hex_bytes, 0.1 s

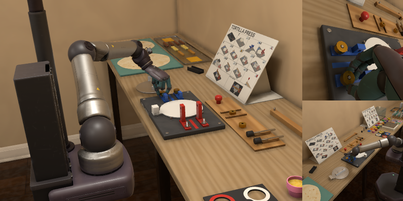R 5 638 1603, 0 100 -1, 92 0 -39, 12, tips 10 33 123, 22 63 125, 6 57 123, -10 43 56, -22 42 51. Base. Camera 682, -3 39 92, 100 7 0

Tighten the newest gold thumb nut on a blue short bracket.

7FD7FD8007FD801824FFF7F47EF80F7F581580A800800800800800800800800800800800800
